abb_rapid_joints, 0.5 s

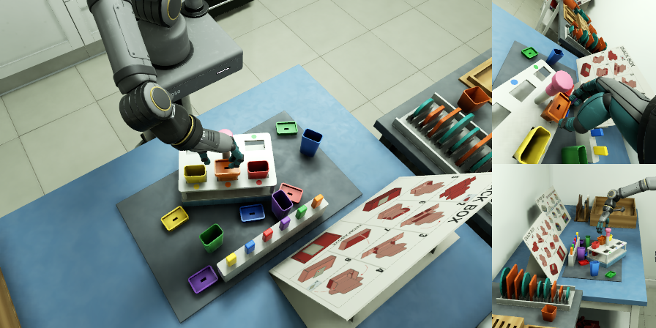R joints 57 29 40 94 21 57 -89, 492 -91 168, 0 0 -100, 55 83 0, 37, tips 12 15 105, 18 64 106, 3 64 106. Torso joints 545. Base. Camera 817 -258 785, -40 29 -87, 56 83 2
MoveAbsJ [57.3,29.2,40.1,94.0,21.3,56.9,-89.4], vmax, fine, tool0;
g_MoveTo 36.9;
Set_thumb [12.5,14.6,104.5];
Set_index [18.4,64.1,105.7];
Set_middle [3.1,64.1,105.5];
Set_torso [545.1];
Set_base [0.0,0.0,0.0];

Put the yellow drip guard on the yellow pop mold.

MoveAbsJ [61.8,29.9,32.5,99.1,26.4,39.5,-79.8], vmax, fine, tool0;
g_MoveTo 46.1;
Set_thumb [12.6,10.0,104.2];
Set_index [18.6,68.2,105.2];
Set_middle [3.5,68.4,105.1];
Set_base [-0.1,-0.1,0.0];
